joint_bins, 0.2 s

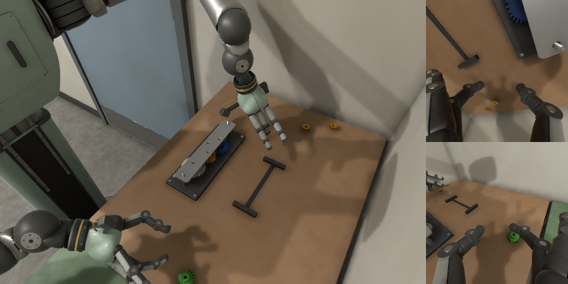R joints 6 32 -33 126 -16 -41 128, 547 -25 958, 75 54 -39, 58 -81 0, 44, tips 0 -32 145, 23 102 129, 0 30 147, -23 102 129. L joints 108 62 -120 105 -68 -12 97, 556 414 935, 27 15 -95, -81 57 -14, 58, tips 0 44 145, 23 -98 133, 0 -31 147, -23 -103 129. Torso joints 748. Base. Camera 783 -139 1527, -39 53 -75, 83 55 -5

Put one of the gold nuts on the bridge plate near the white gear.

128 128 128 128 128 128 128 91 128 128 128 128 128 128 128 128 128 128 128 128 122 132 132 123 135 117 199 97 128 124 128 128 128 128 128 130 128 128 128 128 128 128 128 128
